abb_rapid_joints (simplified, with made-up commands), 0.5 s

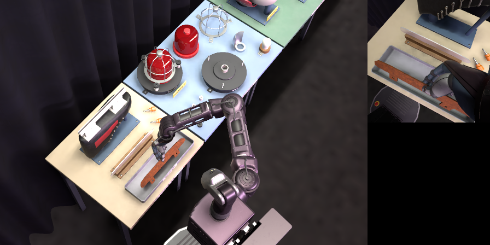R joints 92 44 -109 106 -85 59 -117, 423 -83 93, -60 26 -75, 79 11 -60, 0, tips 12 33 104, 19 44 105, 5 44 105, -9 35 47, -18 35 42. Torso joints 634. Base. Camera -134 424 1922, 30 -34 -89, -69 -72 4
MoveAbsJ [91.7,44.2,-109.0,106.4,-85.4,58.8,-116.7], v10, fine, tool0;
g_MoveTo 0.0;
Set_thumb [12.4,33.2,103.9];
Set_index [19.4,44.2,105.3];
Set_middle [4.9,44.1,105.2];
Set_ring [-8.8,35.5,46.7];
Set_little [-18.4,35.0,42.5];
Set_torso [634.2];
Set_base [0.0,0.0,0.0];

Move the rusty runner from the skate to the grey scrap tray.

MoveAbsJ [86.8,44.0,-110.1,104.1,-88.5,55.0,-119.1], v80, fine, tool0;
Set_thumb [13.4,45.2,99.9];
Set_index [18.8,37.2,102.8];
Set_middle [5.2,38.2,102.3];
Set_ring [-9.0,35.7,46.6];
Set_little [-18.1,35.0,42.4];
Set_base [-0.1,0.0,0.0];
